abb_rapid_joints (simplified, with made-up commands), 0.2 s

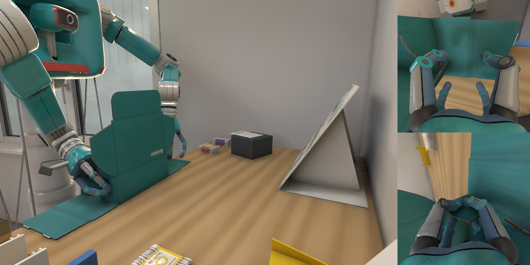R joints 61 12 -128 97 6 -94 14, 363 -133 818, 81 -12 -57, -29 77 -57, 2, tips 0 -8 122, 8 0 123, 0 7 122, -7 0 123. L joints 44 37 -76 93 58 -60 11, 385 136 825, 4 -22 -98, -57 79 -20, 79, tips 0 47 123, 47 0 124, 0 -46 123, -46 0 123. Torso joints 592. Base. Camera 747 -558 1057, -33 92 -20, 94 33 -2
T_ROB_R: MoveAbsJ [61.0,12.2,-128.3,96.7,6.3,-94.0,13.8], v10, fine, tool0;
T_ROB_R: g_MoveTo 1.6;
T_ROB_R: Set_thumb [0.0,-8.0,122.3];
T_ROB_R: Set_index [7.7,0.0,122.9];
T_ROB_R: Set_middle [0.0,7.0,122.4];
T_ROB_R: Set_ring [-7.3,0.0,122.5];
T_ROB_L: MoveAbsJ [44.4,37.5,-75.9,93.4,57.5,-59.8,11.2], v10, fine, tool0;
T_ROB_L: g_MoveTo 79.5;
T_ROB_L: Set_thumb [0.0,46.5,123.1];
T_ROB_L: Set_index [46.8,0.0,123.5];
T_ROB_L: Set_middle [0.0,-46.4,123.4];
T_ROB_L: Set_ring [-46.5,0.0,122.9];
Set_torso [591.7];
Set_base [0.0,0.0,0.0];

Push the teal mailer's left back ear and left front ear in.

T_ROB_R: MoveAbsJ [59.2,10.6,-129.3,93.5,5.5,-95.4,14.1], v80, fine, tool0;
T_ROB_R: g_MoveTo 0.0;
T_ROB_R: Set_thumb [0.0,6.0,113.3];
T_ROB_R: Set_index [-15.2,0.0,107.1];
T_ROB_R: Set_middle [0.0,-15.4,106.7];
T_ROB_R: Set_ring [15.1,0.0,106.7];
T_ROB_L: MoveAbsJ [44.8,32.6,-76.5,91.5,54.7,-61.3,14.4], v200, fine, tool0;
T_ROB_L: g_MoveTo 80.1;
T_ROB_L: Set_thumb [0.0,47.1,123.5];
T_ROB_L: Set_index [47.2,0.0,123.5];
T_ROB_L: Set_middle [0.0,-46.8,123.4];
T_ROB_L: Set_ring [-46.7,0.0,123.3];
